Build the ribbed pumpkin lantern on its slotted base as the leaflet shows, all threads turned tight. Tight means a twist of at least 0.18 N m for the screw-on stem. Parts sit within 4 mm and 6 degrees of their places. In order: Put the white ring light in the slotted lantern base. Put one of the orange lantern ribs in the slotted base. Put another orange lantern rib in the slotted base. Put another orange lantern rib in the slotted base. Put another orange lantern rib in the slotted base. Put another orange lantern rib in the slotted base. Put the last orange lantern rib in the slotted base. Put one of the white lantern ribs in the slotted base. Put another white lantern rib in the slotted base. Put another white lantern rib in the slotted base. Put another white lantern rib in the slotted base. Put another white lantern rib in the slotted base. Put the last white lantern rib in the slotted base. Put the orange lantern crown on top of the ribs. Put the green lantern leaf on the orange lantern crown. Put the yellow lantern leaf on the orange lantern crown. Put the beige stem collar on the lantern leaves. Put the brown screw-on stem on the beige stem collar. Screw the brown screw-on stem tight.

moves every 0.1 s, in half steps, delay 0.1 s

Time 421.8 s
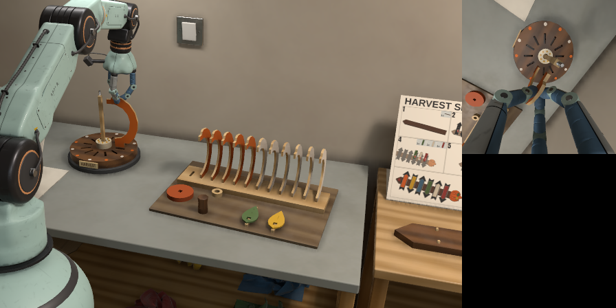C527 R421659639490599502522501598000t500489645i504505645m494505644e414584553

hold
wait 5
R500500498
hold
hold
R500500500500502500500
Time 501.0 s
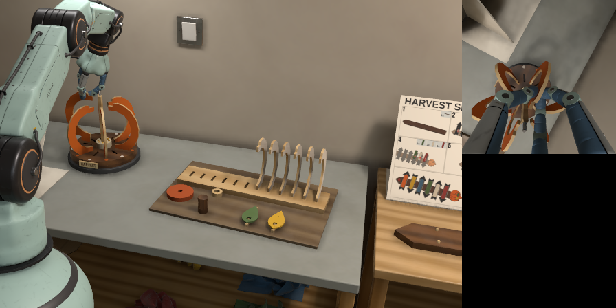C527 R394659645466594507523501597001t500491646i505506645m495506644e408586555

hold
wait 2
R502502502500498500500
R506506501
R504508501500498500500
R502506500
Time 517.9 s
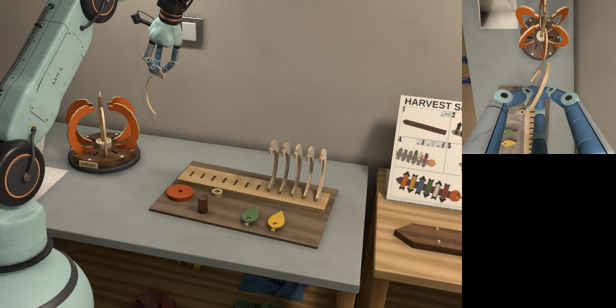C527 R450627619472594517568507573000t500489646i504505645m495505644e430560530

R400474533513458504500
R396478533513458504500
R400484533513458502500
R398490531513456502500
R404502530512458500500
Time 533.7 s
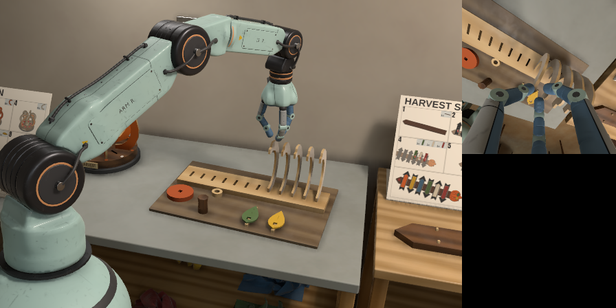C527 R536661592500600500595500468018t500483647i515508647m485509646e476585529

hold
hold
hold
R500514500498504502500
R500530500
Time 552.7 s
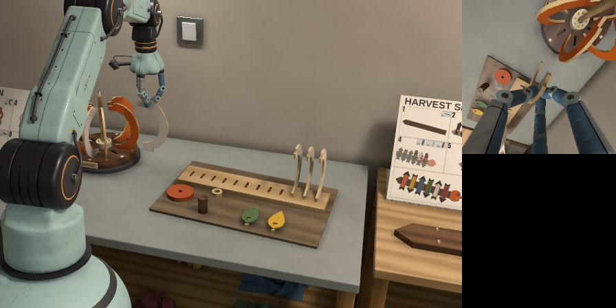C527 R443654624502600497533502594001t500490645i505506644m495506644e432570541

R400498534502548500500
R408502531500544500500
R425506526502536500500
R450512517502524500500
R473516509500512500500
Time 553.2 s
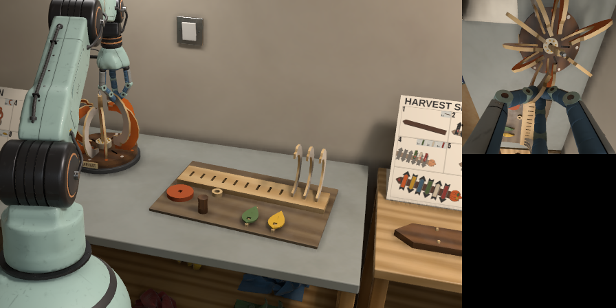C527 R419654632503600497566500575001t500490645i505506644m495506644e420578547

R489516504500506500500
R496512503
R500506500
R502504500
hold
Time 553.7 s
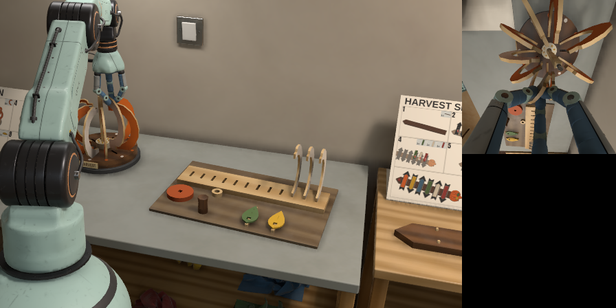C527 R417658632503600497569500572001t500490645i505506644m495506644e418581549

R500502500
R500502500
hold
hold
R502504500
R502508500
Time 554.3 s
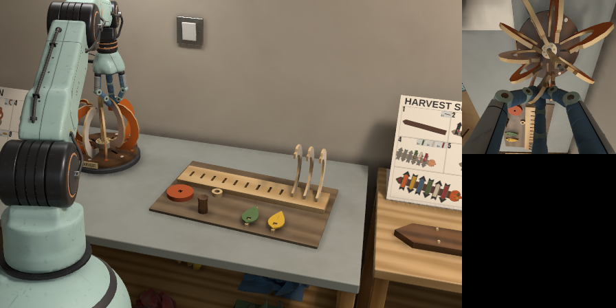C527 R417658632503600497569500572001t500490645i505506644m495506644e419581549

R502510500
R500508498
R500504498
hold
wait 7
R500500500500502500500
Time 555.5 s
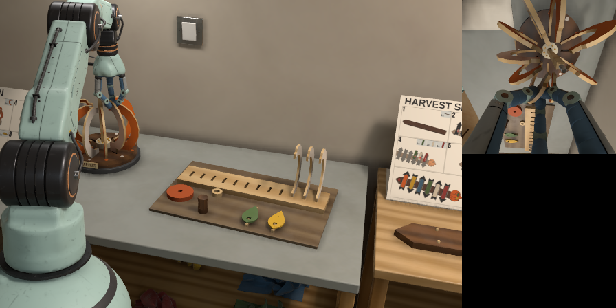C527 R417660632503600497569500572001t500490645i505506644m495506644e419581549

hold
R500500500500502500500
hold
hold
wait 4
R500508500
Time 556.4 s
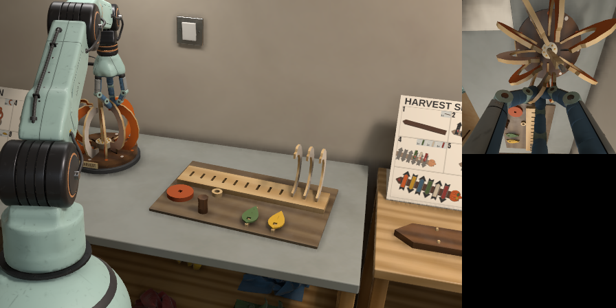C527 R417660632503600497570500571001t500490645i505506644m495506644e419581549

R500514500
R500514502
R500512502
R502510498502500502500
R503508495503500504500
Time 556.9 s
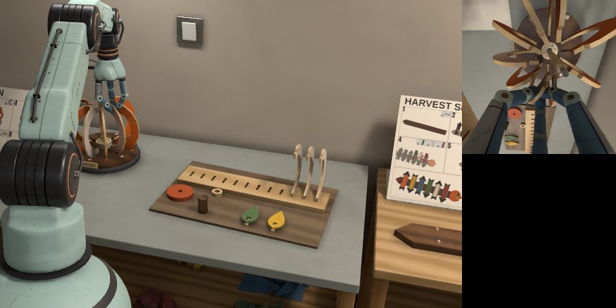C527 R417663632502600497570500571001t500490645i505506644m495506644e419582549

R505506495503500504500
R506506497
R502506498502500502500
R500504500
hold
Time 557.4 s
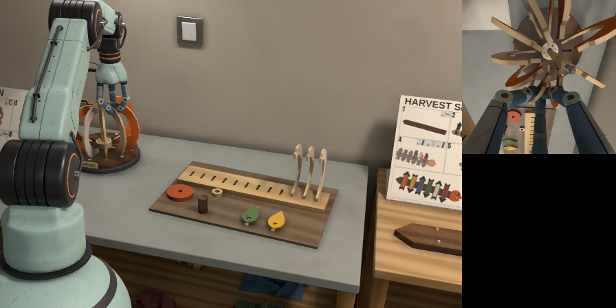C527 R418665631500600499570500571001t500490645i505506644m495506644e420579548

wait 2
Rt500516491i483489487m517489487
Rt500501500i499500500m501500500
Rt500498500i502501500m498501500
Rt500496500i503502500m497502500
Rt500494499i506502500m494502500
Rt500493500i509503501m493502501
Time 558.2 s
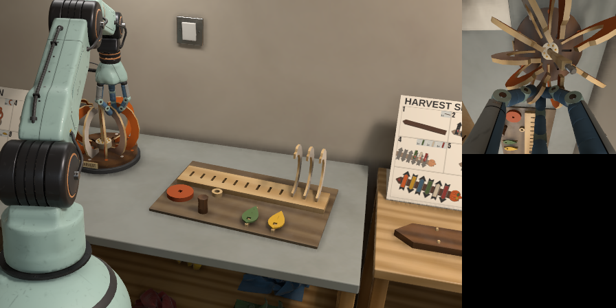C527 R418665631500600499570500571007t500486646i507507644m492508644e420579548

Ri511504503m493501502
Rt500498501i512504503m495501502
Ri511505504
Ri511506504
Ri508507503
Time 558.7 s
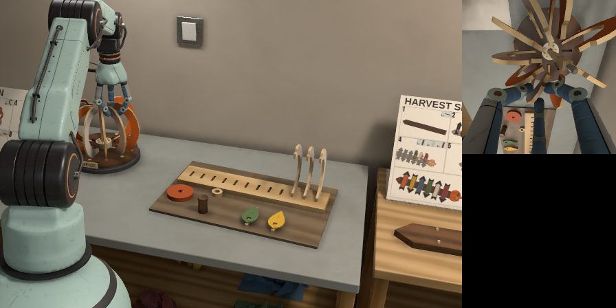C527 R418665631500600500570500571023t500481647i519508646m484509646e420579548

Ri504505501m499500500
Ri502505501
Ri501504501
R500494502i499504501
R502480502i499504501
R502468500i498503500
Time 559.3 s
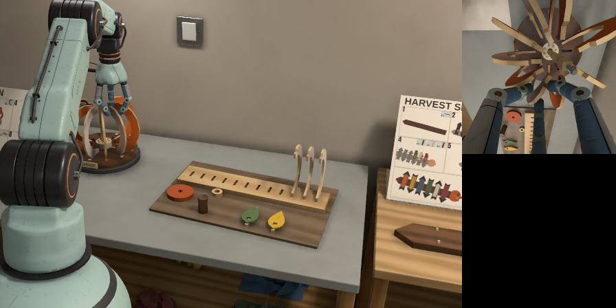C527 R418665631500600499570500571025t500481647i521510648m484510646e420579548

R502462500i497502500
R509462496500504500500i497499499
R526468489500508500500i497497499
R551478481502512500500
R577484474504518499500
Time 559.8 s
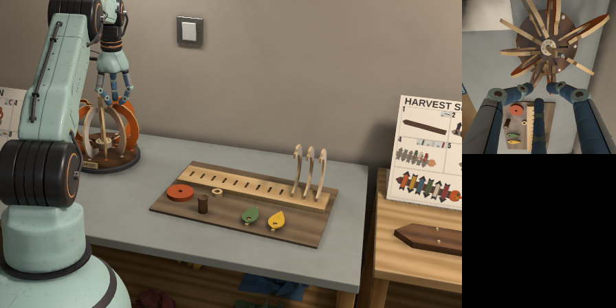C527 R421655630500600500572500569024t500481647i518512647m484510646e421575545

R596492467504522499500
R599496464504524499500
R601498464504524497500
R599500464504524497500
R598500466506524499500
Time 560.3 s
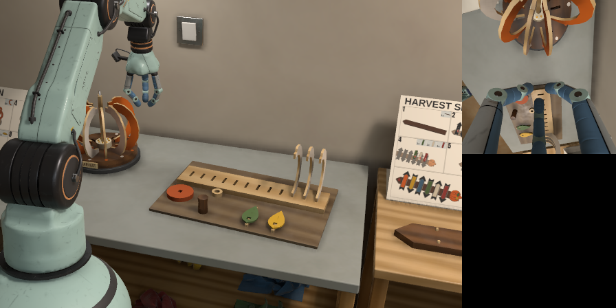C527 R445653622501600503585497553023t500481647i517510647m484510646e432565537

R600500466506524499500
R599500464504524499500
R601500464504524499500
R602500466506524499500
R600500466506524501500
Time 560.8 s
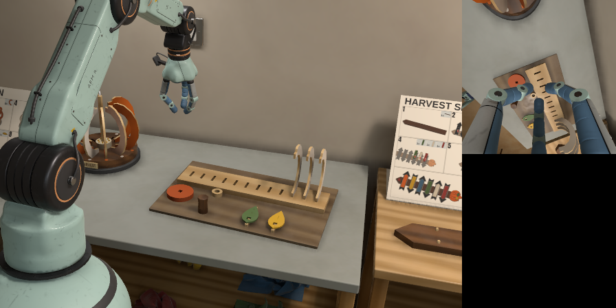C527 R473653612503600508595495532023t500481647i517510647m484510646e443561530

R597500464504524501500
R599500464504524499500
R600498466506524499500
R601498464506524501500
R601498464506524501500
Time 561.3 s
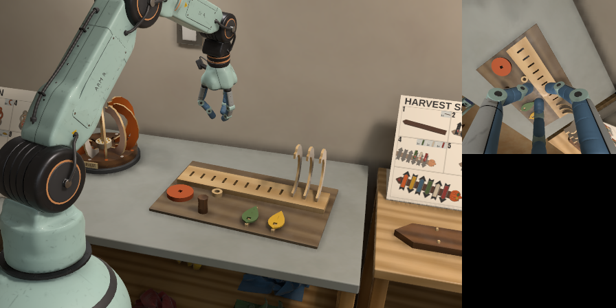C527 R500653603504599512599495510023t500481647i517510647m484510646e454561525

R603500465506524501500
R602500466506524501500
R599500464504524501500
R599500464507524503500
R598504466507524503500
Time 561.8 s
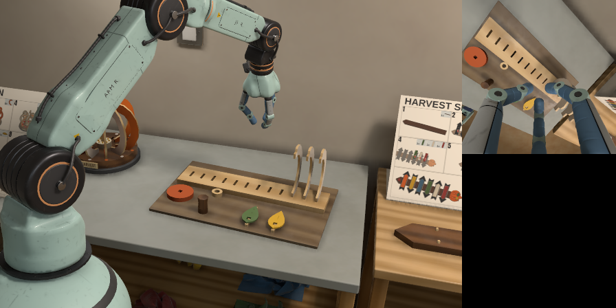C527 R527653593506598517599497487023t500481647i517510647m484510646e467566521

R588510468504522501500
R574518472504518501500
R552522483504512501500
R529524491502508500500
R509520496
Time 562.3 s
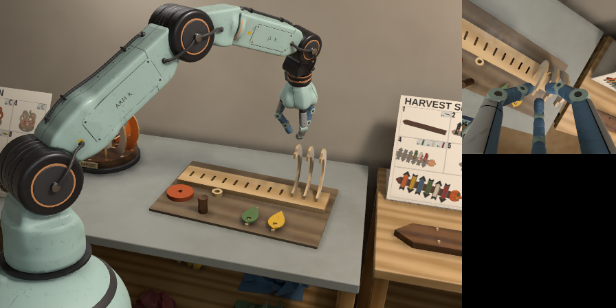C527 R549656585506598520595501469023t500481647i517510647m484510646e479575519

R502514500
R500508500
R500506500
hold
R500502500
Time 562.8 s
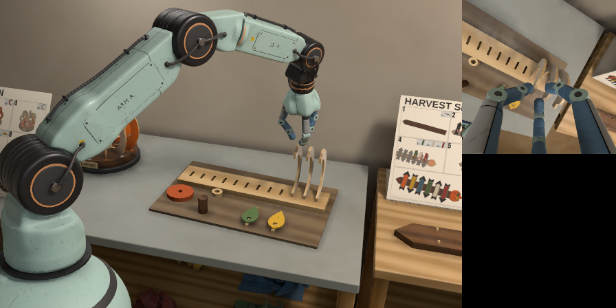C527 R550660585507598520595500467023t500481647i517510647m484510646e480576519

hold
hold
hold
R500512498t500503499i496497498m503498499
R502524498t500508497i490493495m509495496
R502530498t500504499i495497498m504498499
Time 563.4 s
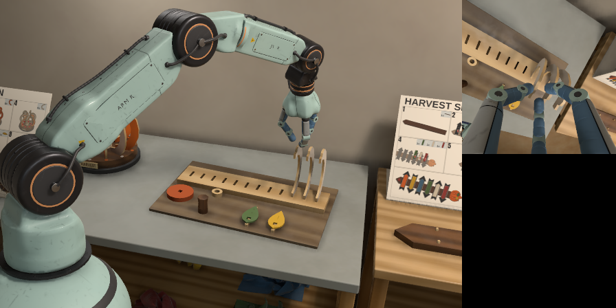C527 R550662584507598520595500468019t500482646i515509646m485509646e480577519

R502530500t500507497i491495496m509495496
R500526500t500496502i505503503m496502503
R500520500m495503503
Rt500495502i508504503m492503503
R500504500t500498501i503502501m497502501
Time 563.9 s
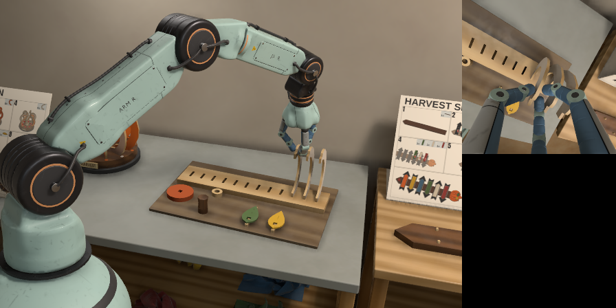C527 R551668584507598520595500467016t500483646i513508646m487508646e481579520

Rm499500500
Rt500501500
hold
Rt500506500i496498500m504497500
Ri496497500m505497500
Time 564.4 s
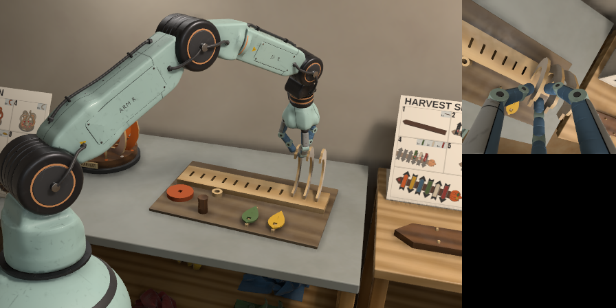C527 R551669584507598520595500467019t500483647i515509646m485509647e482579520

R500502500t500506500i496497500
Rt500506500i496497500m505497500
Rt500501499i496497500m500500499
Ri495497500
R500500500i494496499
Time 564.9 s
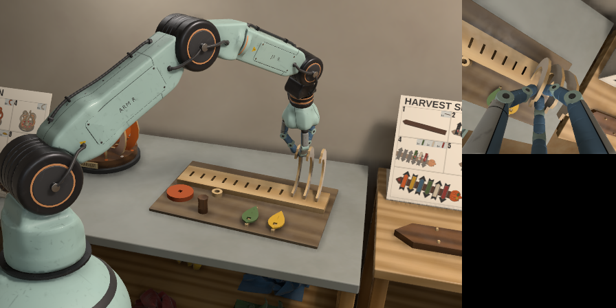C527 R551669584507598520595500467009t500487648i510507648m489507647e482579520

R500492500i496497499
R500480500t500513494i487491491m513492493
R500470500t500525485i475484478m527484480
R500468500t500533477i467478465m534480468
R500480500i469478467
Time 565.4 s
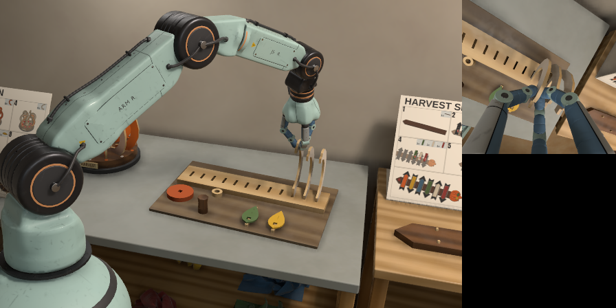C527 R551664584507598520595500468001t500489646i504505645m494505644e481578520

R500492500t500530478i468479466
Rm530481470
hold
R500498500t500529479
R491488506500500502500
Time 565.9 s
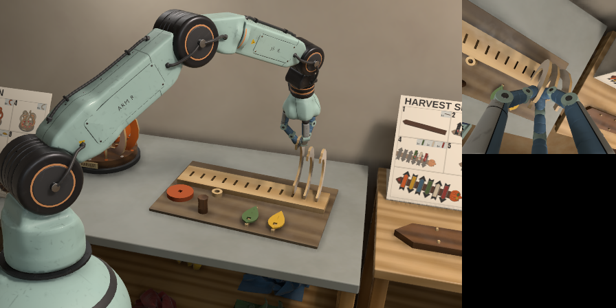C527 R551662584507598520595500467001t500490646i504506645m494505644e481577519

R478478516502502502500
R455476534505506503500
R432480553507508503500
R420484563509510504500
R416490564511510504500
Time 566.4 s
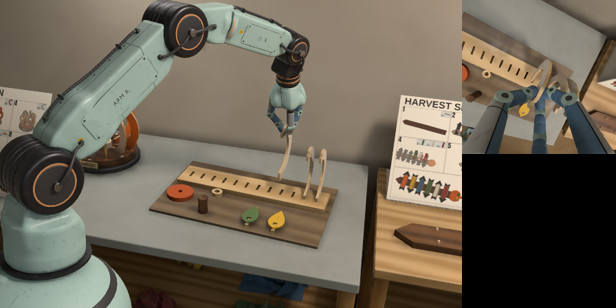C527 R539657593506597524593503463001t500490646i504506645m494505644e475573521

R416494564511510504500
R414494564509508504500
R412494565509508506500
R412494567511508506500
R412496565511508504500
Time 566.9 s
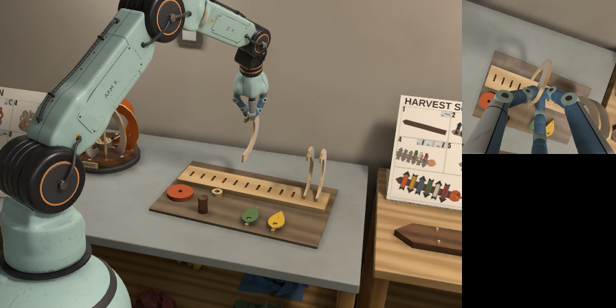C527 R516655611504595532589511456001t500490646i504506645m494505644e464567525

R416496562509508504500
R412496565509508506500
R412498565511506506500
R413498560511506504500
R409496561509506504500
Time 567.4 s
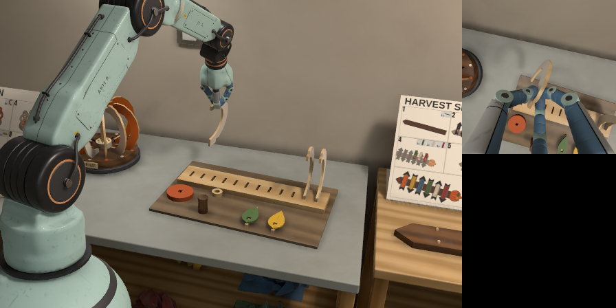C527 R492655629503592540585519451001t500490646i504506645m494505644e453566531

R410496563509504504500
R409498561509504504500
R409500559509504504500
R409498557507504503500
R406498555507502503500
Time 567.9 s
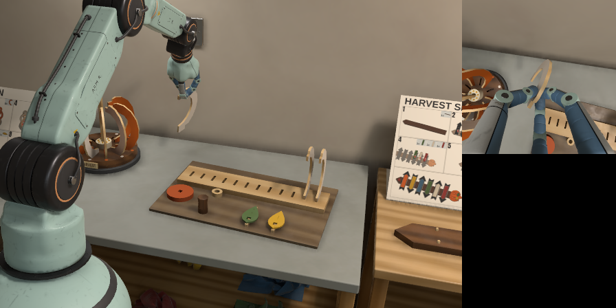C527 R467654646502588547582525448001t500490646i504506645m494505644e443568537

R404498552
R403498548502498500500
R404496542502496498500
R410498530499492496500
R426498519495490497500
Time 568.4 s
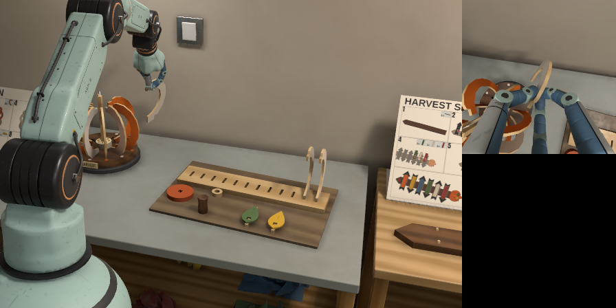C527 R441653659502587549583526450001t500490646i504506645m494505644e431575544

R439498511495490495500
R444498504493488493500
R434500494488482490500
R422502484481474487500
R423504477479470485500
